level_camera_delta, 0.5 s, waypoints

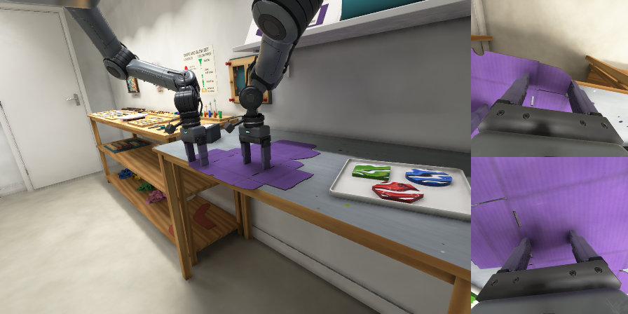R 43 268 743, 0 100 0, -65 0 76, 76. L -159 267 817, 5 100 -6, -64 7 76, 77. Base. Camera 1083, -3 31 95, 100 9 0

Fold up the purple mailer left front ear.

R500508500501500500500 L507462492484500486499 B500500500
